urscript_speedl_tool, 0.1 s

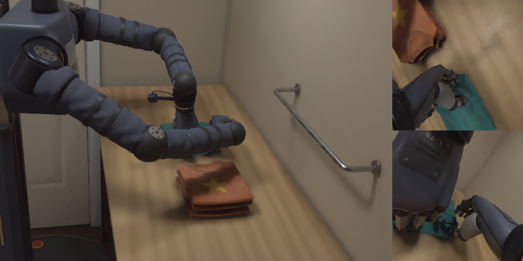R 116 810 1526, -11 87 49, -7 -50 87, 36, tips 15 21 124, 22 73 125, 4 72 125, -12 73 121, -28 75 109. L -3 808 1501, -15 75 64, -30 -65 69, 36, tips 15 -21 124, 21 -72 125, 4 -73 125, -12 -73 122, -28 -75 110. Camera 864, 3 46 89, 100 -7 0

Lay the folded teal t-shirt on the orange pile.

speedl(in_tool([-0.011, 0.000, -0.041, 0.28, -0.06, 0.00]), a=5) # right
rq_move(160) # right
set_thumb([0.000, 0.000, 0.000]) # right
set_index([0.000, 0.000, 0.000]) # right
set_middle([0.000, 0.000, 0.000]) # right
set_ring([0.000, 0.000, 0.000]) # right
set_little([0.000, 0.000, 0.000]) # right
speedl(in_tool([-0.008, 0.010, -0.043, 0.49, 0.09, 0.01]), a=5) # left
rq_move(157) # left
set_thumb([0.000, 0.000, 0.000]) # left
set_index([0.000, 0.000, 0.000]) # left
set_middle([0.000, 0.000, 0.000]) # left
set_ring([0.000, 0.000, 0.000]) # left
set_little([0.000, 0.000, 0.000]) # left
